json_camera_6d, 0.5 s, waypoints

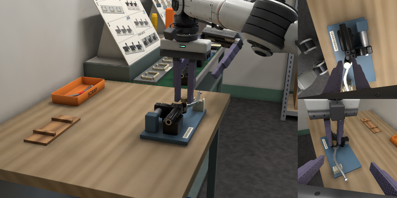R 152 -93 1161, -58 78 -22, -63 -27 73, 128. L 98 -4 1065, 0 94 35, -91 -14 39, 26. Base. Camera 455, 0 -94 -35
{"right": {"position": [0.152, -0.093, 1.161], "rotation": [-0.509, -0.560, -0.653, -0.633, -0.270, 0.725], "gripper": 0.128}, "left": {"position": [0.098, -0.004, 1.065], "rotation": [-0.419, 0.316, -0.851, -0.908, -0.142, 0.395], "gripper": 0.026}, "base": [0.000, 0.000, 0.000]}

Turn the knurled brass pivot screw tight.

{"right": {"position": [0.152, -0.093, 1.161], "rotation": [-0.509, -0.560, -0.653, -0.633, -0.270, 0.725], "gripper": 0.128}, "left": {"position": [0.098, -0.004, 1.065], "rotation": [-0.427, 0.315, -0.847, -0.904, -0.145, 0.402], "gripper": 0.009}, "base": [0.000, 0.000, 0.000]}
